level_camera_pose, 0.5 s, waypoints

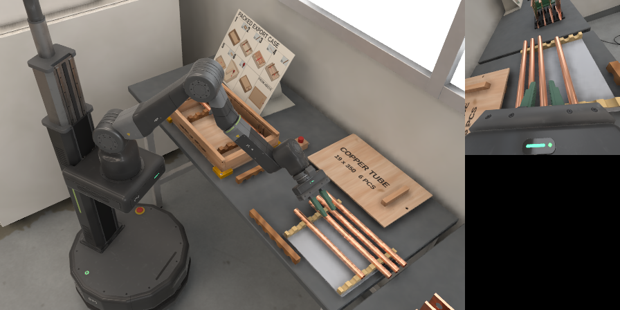R 336 1147 912, 58 57 -59, -80 22 -56, 25. Base. Camera 1225, 2 70 71, 100 -3 0
R584787478558557441420522444025 B500500500

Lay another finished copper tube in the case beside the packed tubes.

R596788463558556441421521443025
